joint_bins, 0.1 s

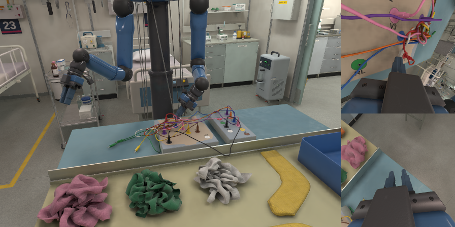R joints 42 3 122 0 -88 0, 432 -530 254, 45 -40 -80, -66 -75 0, 21. L joints -13 -13 103 39 -79 11, 360 6 76, 6 -65 -76, 1 -76 65, 0. Torso joints 837. Base. Camera 1483 -239 630, -89 17 -42, 20 98 -3

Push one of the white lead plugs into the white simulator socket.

128 128 128 128 128 128 57 127 128 128 127 129 128 57 128 128 128 128
